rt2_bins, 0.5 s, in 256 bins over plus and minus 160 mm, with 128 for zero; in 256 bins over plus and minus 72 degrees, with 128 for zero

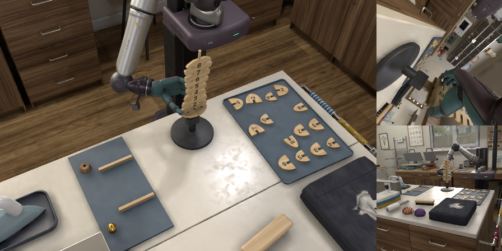R 435 -285 1013, 97 24 -5, -25 97 -7, 74, tips 13 2 125, 20 99 125, 4 83 125, -12 92 121, -27 93 108. Base. Camera 1213 -744 1950, -57 33 -75, 49 87 1

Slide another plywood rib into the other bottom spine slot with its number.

0 126 125 128 128 128 128 104 129 128 128 128 128 128 128 128 128 128 128 128 128 128 128 128 128 128
